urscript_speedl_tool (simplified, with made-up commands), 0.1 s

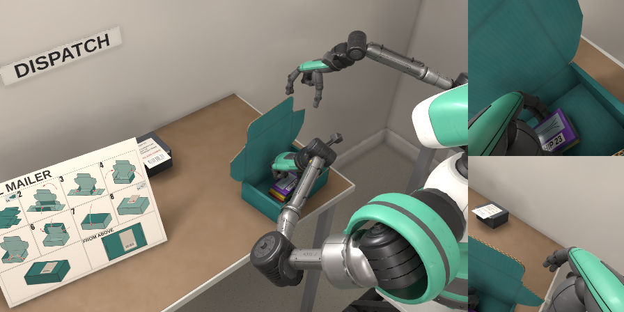R 210 895 1189, -17 97 -19, -73 0 68, 78, tips 15 0 125, 24 93 126, 6 93 126, -10 40 67, -21 40 59. L 170 1090 1038, 0 100 1, 72 1 -70, 51, tips 15 -10 125, 23 -77 125, 6 -76 125, -10 -43 56, -22 -42 51. Base. Camera 1137, 1 69 72, 100 -1 0

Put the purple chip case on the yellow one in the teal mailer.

right: speedl(in_tool([0.000, 0.000, 0.000, 0.00, 0.00, 0.00]), a=5)
right: rq_move(49)
right: set_thumb([0.000, 0.000, 0.000])
right: set_index([0.000, 0.000, 0.000])
right: set_middle([0.000, 0.000, 0.000])
right: set_ring([0.000, 0.000, 0.000])
right: set_little([0.000, 0.000, 0.000])
left: speedl(in_tool([0.000, 0.000, 0.000, 0.00, 0.00, 0.00]), a=5)
left: rq_move(124)
left: set_thumb([0.000, 0.046, 0.000])
left: set_index([0.000, -0.026, 0.000])
left: set_middle([0.000, -0.025, 0.000])
left: set_ring([0.000, 0.000, 0.000])
left: set_little([0.000, 0.000, 0.000])
set_base([0.000, 0.000, 0.00])
